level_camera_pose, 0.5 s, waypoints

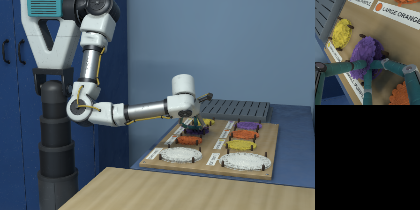R 149 474 1738, 21 66 72, -19 75 -63, 1, tips 0 -8 198, 4 4 199, -5 4 199. Base. Camera 1300, 0 22 98, 100 0 0
R537619684521566572481575437001t500500500i500500500m500500500 B500500500

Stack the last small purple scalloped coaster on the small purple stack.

R537621684521567572481575436015t500492501i508503500m493503500
